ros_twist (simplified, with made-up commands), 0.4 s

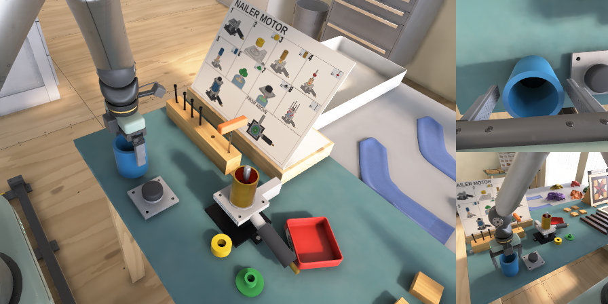R 408 225 891, 0 0 -100, 0 -100 0, 100. Camera 200 -342 1474, 49 51 -71, 78 -62 9

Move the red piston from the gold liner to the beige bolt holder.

twist: {linear: {x: 0.001, y: 0.001, z: 0.020}, angular: {x: 0.00, y: 0.00, z: 0.00}}
gripper: {position: 0.100}
